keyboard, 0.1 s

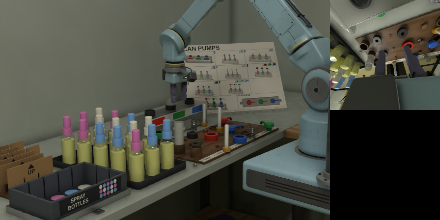R 26 367 1761, -1 100 1, 69 0 73, 37. Base. Camera 1298, 0 22 97, 100 2 0

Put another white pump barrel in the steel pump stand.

> s24
